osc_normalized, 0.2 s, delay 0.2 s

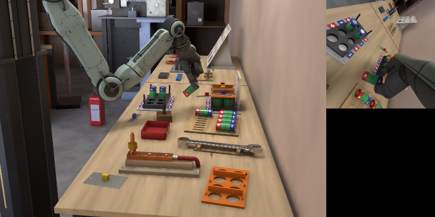R 457 409 133, 40 -13 -91, -10 98 -18, 12, tips 19 35 148, 20 79 150, 8 54 76, -13 51 68. Base. Camera 916 -1054 513, -36 88 -31, 92 38 0

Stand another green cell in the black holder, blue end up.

[-0.228, 0.025, 0.029, 0.100, -0.264, 0.034, 1.00, 0.000, 0.000, 0.000, 0.000, 0.000, 0.000, 0.000, 0.000, 0.000, 0.000, 0.000, 0.000, 0.000, 0.000, 0.000]
